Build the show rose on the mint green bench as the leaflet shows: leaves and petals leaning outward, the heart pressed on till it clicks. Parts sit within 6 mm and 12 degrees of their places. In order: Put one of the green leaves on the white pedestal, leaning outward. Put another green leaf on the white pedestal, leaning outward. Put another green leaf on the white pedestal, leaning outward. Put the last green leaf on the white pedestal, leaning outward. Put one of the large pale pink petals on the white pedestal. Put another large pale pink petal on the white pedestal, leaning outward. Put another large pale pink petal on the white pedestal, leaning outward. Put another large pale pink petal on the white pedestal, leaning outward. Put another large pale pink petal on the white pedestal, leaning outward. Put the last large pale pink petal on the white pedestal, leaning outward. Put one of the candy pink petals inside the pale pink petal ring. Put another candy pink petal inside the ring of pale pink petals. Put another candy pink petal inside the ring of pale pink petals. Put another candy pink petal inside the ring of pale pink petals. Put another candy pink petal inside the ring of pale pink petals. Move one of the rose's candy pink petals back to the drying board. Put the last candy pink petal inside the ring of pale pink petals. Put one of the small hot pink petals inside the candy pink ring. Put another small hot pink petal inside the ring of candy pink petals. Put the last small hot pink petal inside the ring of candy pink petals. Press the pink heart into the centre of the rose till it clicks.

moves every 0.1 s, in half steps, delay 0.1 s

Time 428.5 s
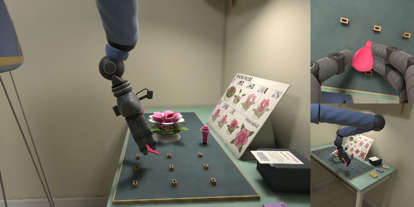C514 R493574408535594496517490402032t500473677i515525677m485529679e484444317

R526470493505488534500
R530486492505486536500
R532494493505486534500
R534496493505486534500
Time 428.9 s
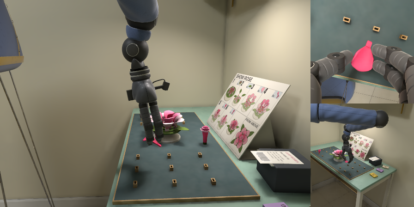C514 R498567407512599501526498404032t500473677i515525677m485529679e479437309

R535496491503488533500
R534496493503488535500
R532498493501488535500
R532498493499490535500
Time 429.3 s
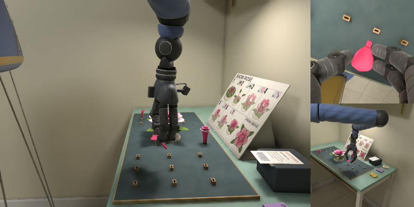C514 R505567405487599504535508407032t500473677i515525677m485529679e481436311

R531500490499492535500e538500563
R528506494499494535500e545494579
R523512497497496534500e547494596
R517522497497500534500e549500605
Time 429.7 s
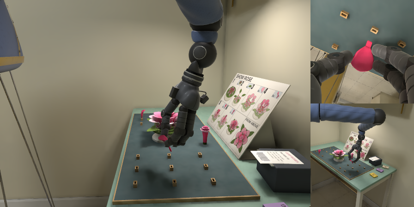C514 R511568403461592503537519409032t500473677i515525677m485529679e488436324

R511530498497502534500e544514612
R504532499496504530500e540518611
R500532500497506526500e531522603
R500522500498506518500e524520579
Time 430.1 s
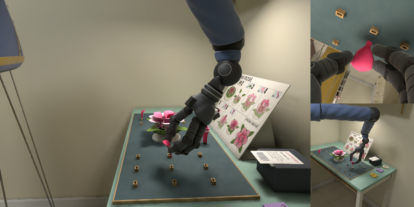C514 R513574402439579502530526408032t500473677i515525677m485529679e497437345

R500510502498504510500e517512557
R498504502
hold
hold
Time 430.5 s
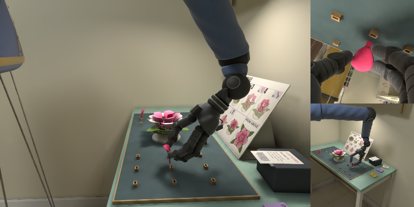C514 R514577402432573503525527407032t500473677i515525677m485529679e500438356

R496496499500500500500
hold
R498498502
R502500502
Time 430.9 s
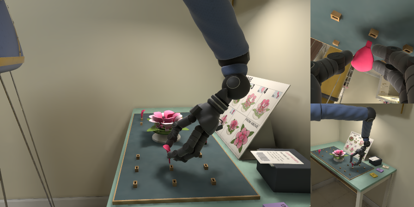C514 R514577402432573503525527407032t500473677i515525677m485529679e500438356

R506502501
R506504499498500500500
R502506500
R500508502
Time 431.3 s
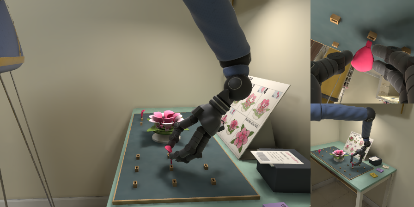C514 R515578402432573503525527407032t500473677i515525677m485529679e500439357

R498510502
R498510502
R496510501
R496508501
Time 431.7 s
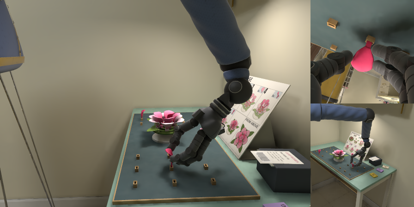C514 R516581402432573503525527407032t500473677i515525677m485529679e501441359

R496506501
hold
hold
hold
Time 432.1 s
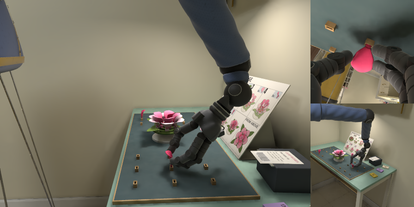C514 R515583402432573503525527407032t500473677i515525677m485529679e501442360

hold
R498496500t500501500m500497499
Rt500501500m500499500
R498498500t500499500i500502500m500502500
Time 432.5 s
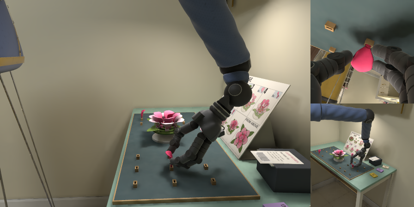C514 R516583402432573503525527407033t500472677i515525677m485529679e501442360

Rt500497500i500503500m500503500
Rt500496500i500504500m500504500
hold
Ri500503500m500500499
